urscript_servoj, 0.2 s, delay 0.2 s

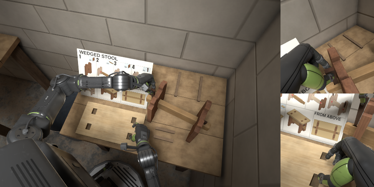R joints 16 22 -49 120 26 -58 41, 357 65 95, -10 50 -86, 89 43 15, 23, tips 15 20 124, 15 74 125, 6 43 74, -10 40 66, -22 39 60. L joints 57 38 -56 108 37 -76 79, 557 104 218, 13 -38 -92, -97 -22 -4, 0, tips 16 -36 124, 17 -55 126, 6 -45 63, -10 -43 56, -22 -42 51. Torso joints 475. Base. Camera 203 -159 1036, 33 32 -89, 67 -74 -2
servoj([0.2852, 0.3823, -0.8607, 2.0949, 0.4458, -1.0177, 0.7211]) # right
rq_move(193) # right
set_thumb([0.015, 0.020, 0.124]) # right
set_index([0.015, 0.074, 0.125]) # right
set_middle([0.006, 0.043, 0.074]) # right
set_ring([-0.010, 0.040, 0.066]) # right
set_little([-0.022, 0.039, 0.060]) # right
servoj([1.0026, 0.6578, -0.9842, 1.8891, 0.6462, -1.3182, 1.3739]) # left
rq_move(255) # left
set_thumb([0.016, -0.036, 0.124]) # left
set_index([0.017, -0.055, 0.126]) # left
set_middle([0.006, -0.045, 0.063]) # left
set_ring([-0.010, -0.043, 0.056]) # left
set_little([-0.022, -0.042, 0.051]) # left
set_torso([0.475])
set_base([0.000, 0.000, 0.0000])

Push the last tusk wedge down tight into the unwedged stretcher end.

rq_move(192) # right
set_little([-0.021, 0.039, 0.060]) # right
servoj([0.9883, 0.6554, -0.9893, 1.8800, 0.6301, -1.3010, 1.3742]) # left
set_thumb([0.019, -0.055, 0.116]) # left
set_index([0.020, -0.035, 0.117]) # left
set_ring([-0.011, -0.043, 0.055]) # left
set_little([-0.021, -0.041, 0.051]) # left
set_base([0.000, 0.000, -0.0003])
